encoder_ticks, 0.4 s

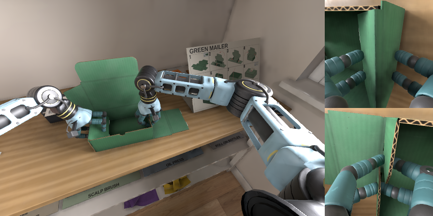R joints 80 33 -81 92 -100 92 148, 504 -119 31, 3 0 -100, 0 100 0, 0, tips 19 4 127, 19 16 123, -19 6 107, -19 -6 106. L joints 87 37 -93 83 -72 70 126, 526 90 35, -4 -41 -91, 10 90 -42, 40, tips 19 29 115, 19 -28 115, -19 -27 114, -19 28 114. Torso joints 650. Base. Camera 128 -28 493, 66 -26 -71, -36 -93 0
2953,2427,1124,3100,909,3097,3733,0,19,4,127,19,16,123,-19,6,107,-19,-6,106,3036,2473,994,2998,1225,2842,3480,40,19,29,115,19,-28,115,-19,-27,114,-19,28,114,650,0,0,2048

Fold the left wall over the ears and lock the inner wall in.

2948,2423,1120,3090,910,3096,3726,0,19,22,113,19,-3,114,-19,-12,89,-19,12,90,3080,2406,934,2986,1141,2894,3562,33,19,25,112,19,-24,113,-19,-24,112,-19,23,111,649,0,0,2048
